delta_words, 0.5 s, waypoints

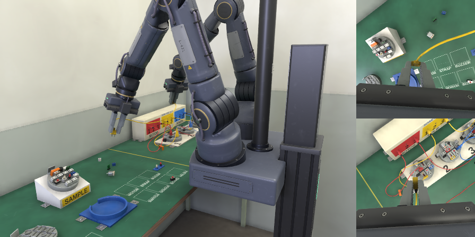R -31 254 1371, -22 89 40, 87 0 49, 10. L -227 275 951, -33 94 0, 82 28 50, 18. Base. Camera 483, 0 24 97, 100 1 0

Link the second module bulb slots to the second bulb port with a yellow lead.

R right 0 tipaway 0 close 9 L right 0 tipaway 0 close 18 B482386499
